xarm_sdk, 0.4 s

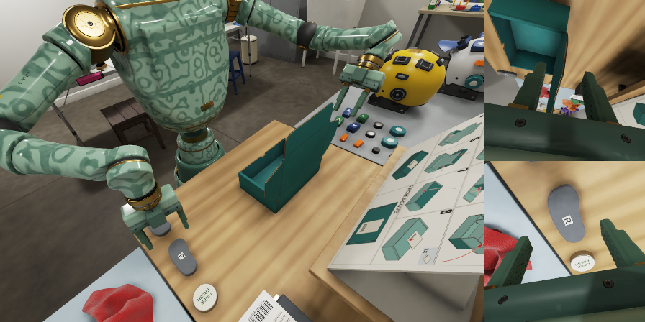R 424 -377 101, 13 -3 -99, 23 97 0, 83. L 567 212 214, -3 -60 -80, 100 -3 -1, 43. Base. Camera 769 -422 591, -53 49 -69, 72 69 -7
right.set_servo_cartesian([423.8, -377.1, 101.5, 179.9, 7.9, 166.6])
right.set_gripper_position(638)
left.set_servo_cartesian([567.2, 212.2, 213.9, -179.1, 37.0, 89.1])
left.set_gripper_position(334)
base.move(0.0, 0.0, 0.0)

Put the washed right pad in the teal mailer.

right.set_servo_cartesian([442.7, -378.8, 46.8, 179.9, 7.5, 169.7])
right.set_gripper_position(615)
left.set_servo_cartesian([567.1, 212.7, 213.4, -179.0, 37.0, 89.1])
base.move(0.1, 0.1, 0.0)
